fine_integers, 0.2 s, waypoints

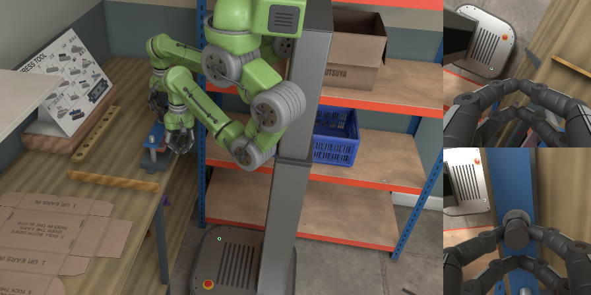R 374 -121 157, 1 0 -100, 100 -8 1, 19, tips 18 -18 146, 18 18 147, -18 6 143, -18 -4 142. L 252 97 162, 0 0 -100, 91 41 0, 0, tips 18 8 145, 18 -5 146, -18 -6 146, -18 7 146. Base. Camera -55 1106 985, 13 -78 -62, -98 -19 3
37429,-12108,15712,23063,21259,67,1922,1819,-1762,14627,1842,1760,14664,-1842,649,14261,-1842,-391,14233,25170,9740,16249,17013,26393,23,0,1837,835,14526,1842,-458,14636,-1842,-609,14600,-1842,686,14597,0,0,0

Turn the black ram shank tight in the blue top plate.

36533,-11803,15776,27580,14924,37,453,1831,360,13659,1842,-1276,13175,-1842,-1179,13200,-1842,1372,13232,25173,9735,16247,17016,26395,32,0,1837,549,14435,1842,-136,14426,-1842,-237,14400,-1842,294,14447,4,22,2
